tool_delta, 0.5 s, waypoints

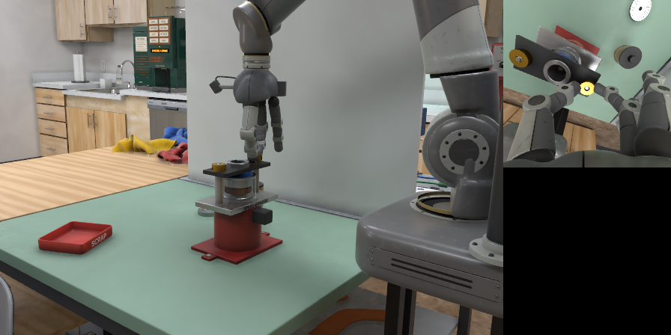R 11 208 1110, 0 100 0, 27 0 96, 22, tips 0 -24 175, 30 103 173, 0 21 178, -30 95 176. Camera 415, 0 22 98, 100 -1 0

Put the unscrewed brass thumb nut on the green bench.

R500500498500500388485t500518493i500497501m500471487r500500500
